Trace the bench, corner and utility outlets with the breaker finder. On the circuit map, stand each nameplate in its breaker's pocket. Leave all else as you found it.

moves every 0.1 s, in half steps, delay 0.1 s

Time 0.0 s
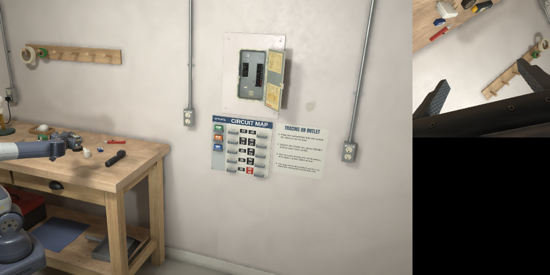C520 R330657669486512598405471490110e270631565

hold
R500498500
R500492500e500492500
R502482498e500482500
R502476498e500474500
R500470500e500468500
R500462500e500462500
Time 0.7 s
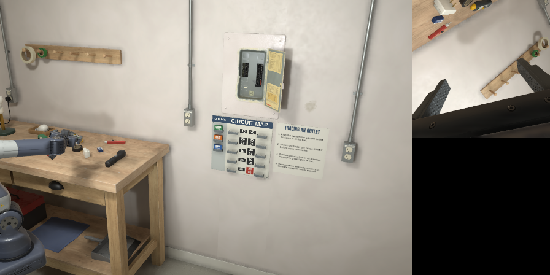C520 R330654669486512598405471490110e270628565

R502454500e500458500
R502450500e498460500
R500452500e498462498
R500458498e498462500
R502460498e500460500
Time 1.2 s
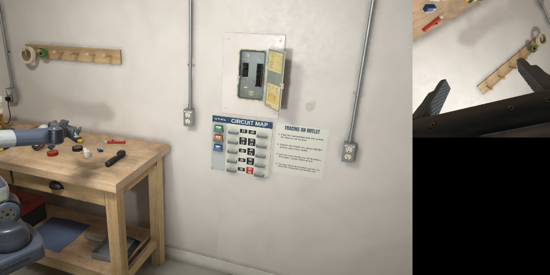C520 R330641669486512598405471490110e270617565

R502460500e500458500
R500458500e500458500
R500458500e500458500
R500460498e500458500
R502460500e500458500
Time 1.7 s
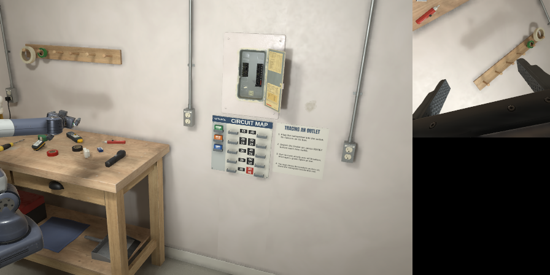C520 R330630669486512598405471490110e270606565

R502456500e500458500
R502456500e500458500
R500460498e500458500
R500458498e500458500
R500458500e500458500
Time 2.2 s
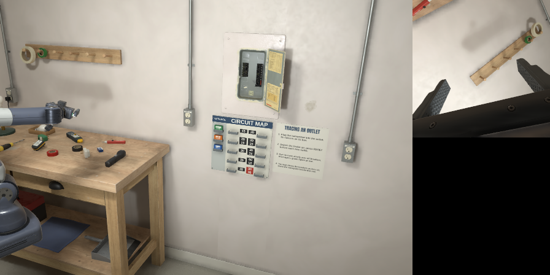C520 R330619669486512598405471490110e270594565

R502458500e500460500
R502460500e500460500
R502462500e500460500
R500460500e500460500
R500460498e500460500
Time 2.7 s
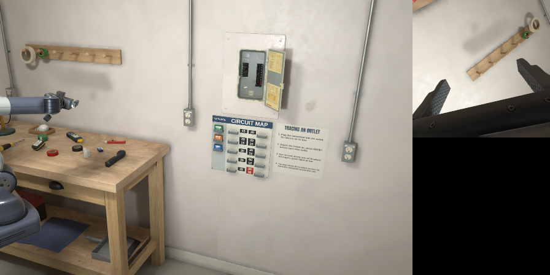C520 R330607669486512598405471490110e270583565

R500460498e500460500
R502458500e500458500
R502458500e500458500
R502458500e500458500
R500458498e500458500
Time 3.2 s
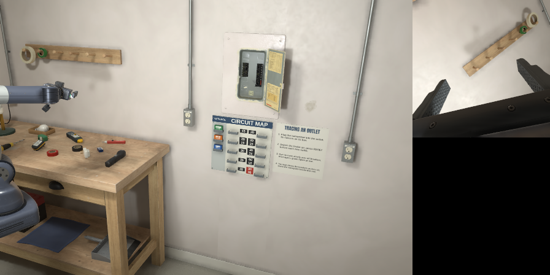C520 R330596669486512598405471490110e270572565

R500458498e500458500
R502458500e500458500
R502460500e500460500
R500462500e500460500
R500466498e500458500
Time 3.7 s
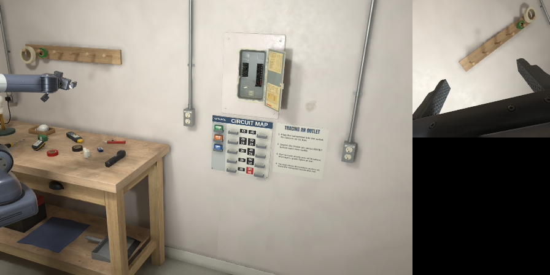C520 R330585669486512598405471490110e270560565

R502470498e502458502
R502480500e502472502
R502488500e502486500
hold
hold
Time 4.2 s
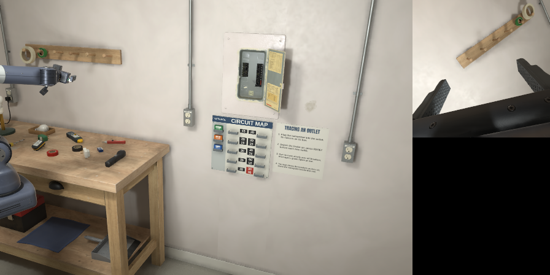C520 R330578669486512598405471490110e270552565

R473526521491488484462
R444556545482474467500
R427576560478466455500
R421584562478460451500
R423586558480458451500
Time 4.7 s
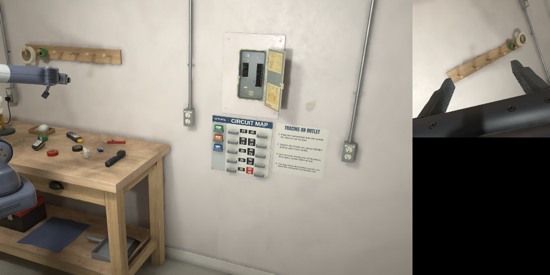C520 R319589677475527593403490477088e277551566

R425588556481458449500
R425588556483456449500
R425588556485454449500
R431586555488454451500
R433588555490452450500
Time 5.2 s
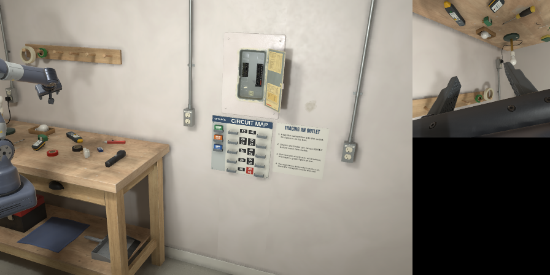C520 R299613693461557572425525439072e290549579

R435588555492452450500
R436582551492452452500
R438584551494450452500
R441584553496450454500
R445580553496450456500
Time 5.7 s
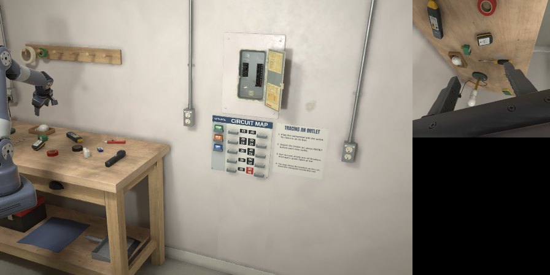C520 R281636708465580548477543413072e293552604

R445580555496448456500
R445580557498448454500
R449578555498450456500
R451576554498450456500
R451576558500450456500
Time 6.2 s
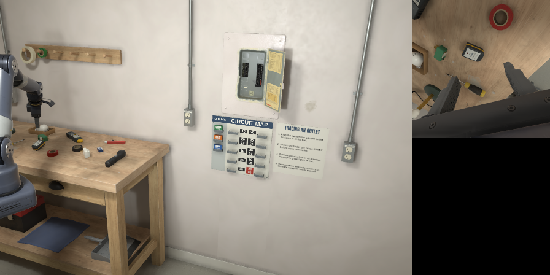C520 R266659724483593532538536415072e284565631

R451572558500450456500
R451572558500450454500
R457564554500456458500
R462554548500462464500
R481528527501478480500
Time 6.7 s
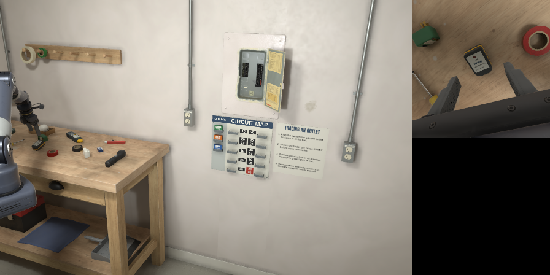C520 R252679741510596528583508444072e269588650

R494508506502494494500
R502496498
hold
hold
hold
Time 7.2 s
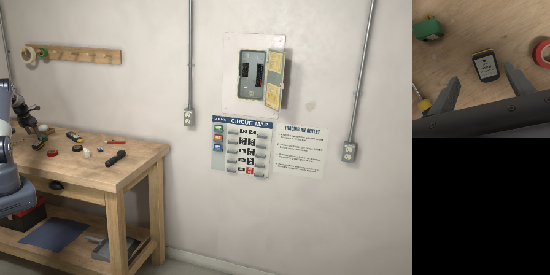C520 R250683744516594530588500452072e265594653

hold
R502496496
hold
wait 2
R512532507500498500500
R523566517498498500488
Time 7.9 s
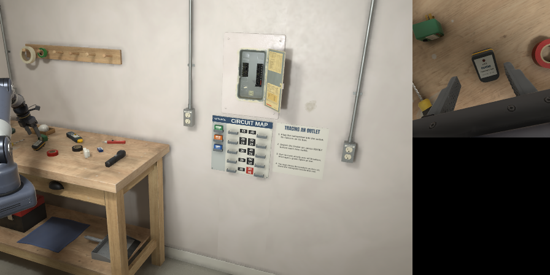C520 R250683744516594530588500452072e265593653

R523578521
R517570519
R510542509
hold
hold
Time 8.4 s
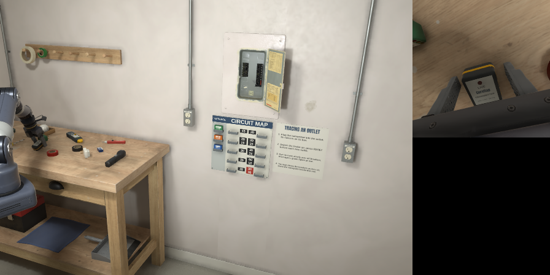C520 R255700749516595529588500453072e266605660

R500496498500500500466
R500498498
hold
hold
hold
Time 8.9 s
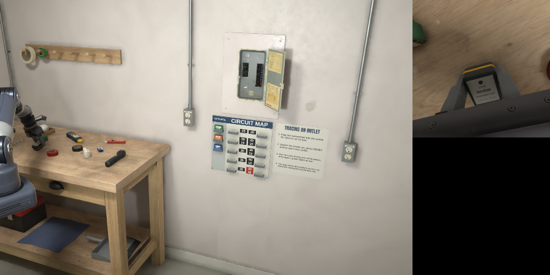C520 R255700749516595529588500453045e266605660

hold
R504456498502498500500
R512416499506496502500
R540398502518490507500
R572406502531480511500
R590420502540478508500
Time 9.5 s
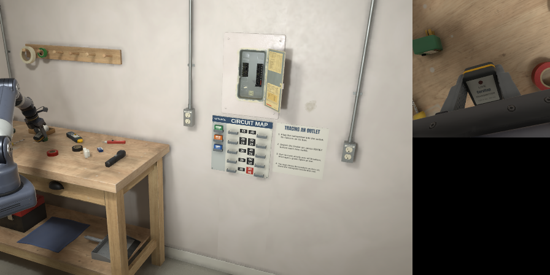C520 R261683750510592539591507459045e270594655

R594432501544480506500
R600432499550484500500
R602430495552488495500
R584440492546492492500
R572448492540496490500
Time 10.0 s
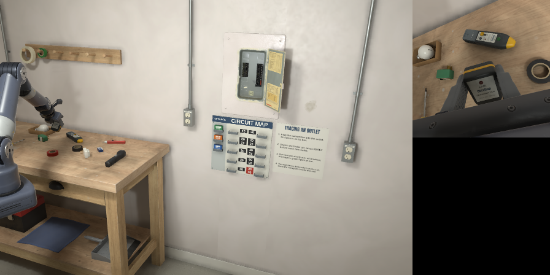C520 R287665749500566575596521481044e287573641

R566450493536498490500
R574444490539502488500
R577442484541506486500
R559456485529506489500
R526478493514502493500
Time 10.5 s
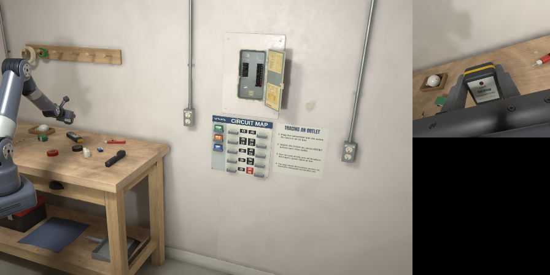C520 R305651746506536593598516487044e295568635

hold
hold
hold
B503497498
B510491494
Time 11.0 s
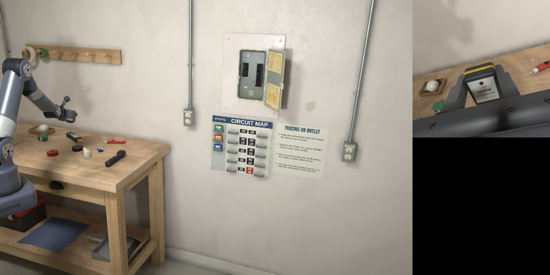C520 R307650746507533594598514488044e296568635

B520482488
B529473482
B536465478
B541460475
B544458473
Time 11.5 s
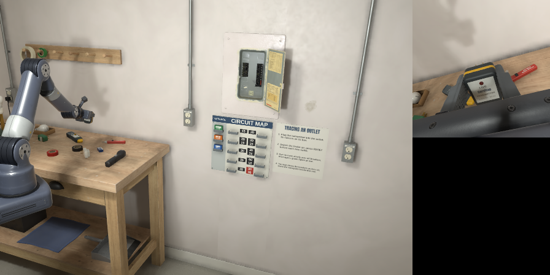C520 R337650745513533593597514482044e316568634

B544458472
B542460474
B539462475
B533468479
B525476484
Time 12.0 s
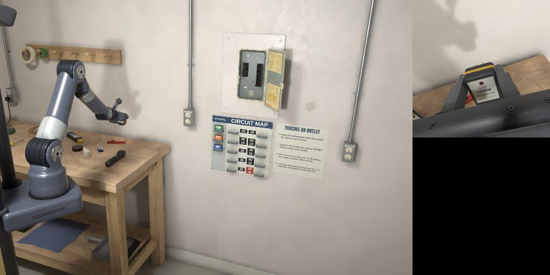C520 R387650739522533592595515472044e355568631

B516485490
B507494496
hold
hold
hold
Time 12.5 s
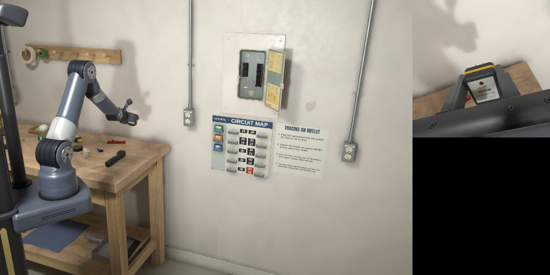C520 R398650737524533591594514470044e367568629

hold
hold
hold
R537502478511504487500
R574506460523506475500
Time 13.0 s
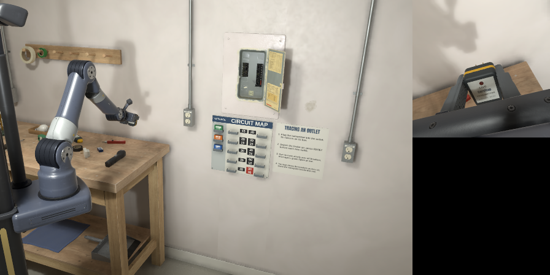C520 R399650737525532592594513470044e367568629

R586510452527508473500
R578508454523510473500
R547504470515508483500
R515500487506502494500
hold
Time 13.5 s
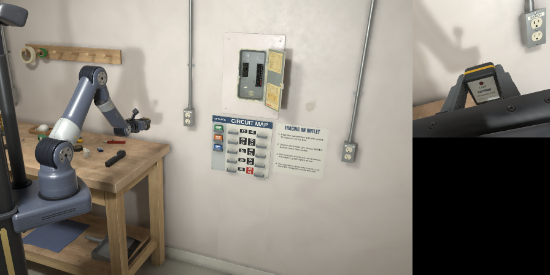C520 R417652728535509593594500465044e378574633

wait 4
R498498498
hold
hold
hold
R540508508500500502500
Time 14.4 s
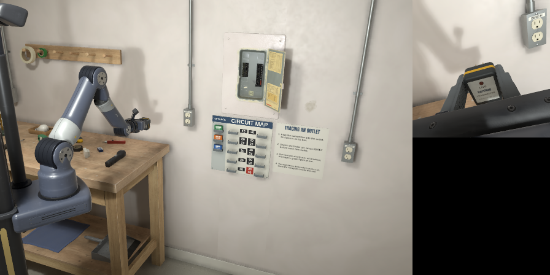C520 R416652728534509593594500465044e378575633

R583520520498498502500
R610530529496498504500
R624534532494498504500
R630534532494500502500
R628532528496500500500
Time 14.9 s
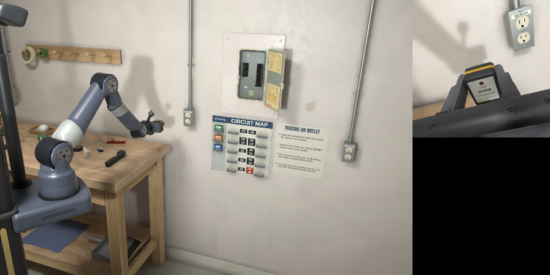C520 R438658734533512594594501467044e391584636

R622530528496502500500
R614528530496504500500
R578516538
R544504542
R517498529
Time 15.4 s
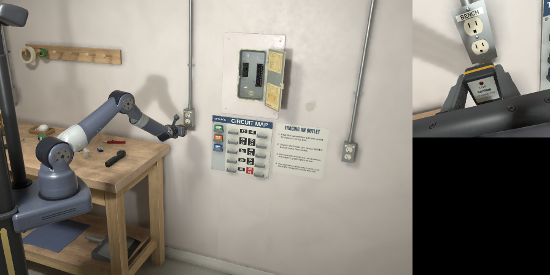C520 R469667744534516593594500465044e406604639

hold
R498496498500500500500
R498496498
hold
hold
